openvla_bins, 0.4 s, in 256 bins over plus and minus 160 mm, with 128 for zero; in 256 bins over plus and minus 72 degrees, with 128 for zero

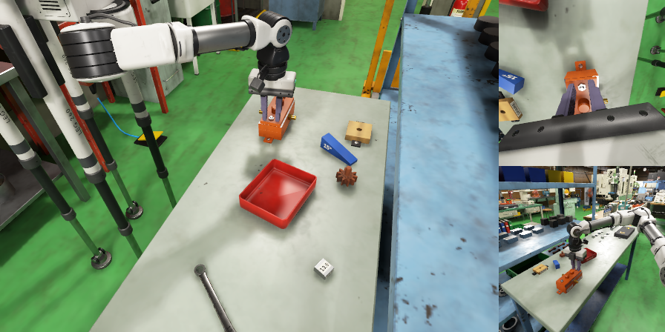R 59 -136 818, 3 72 69, -97 -14 19, 24. Base. Camera 536, -4 -72 -69

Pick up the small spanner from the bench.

123 123 107 127 118 118 79 128 128 128
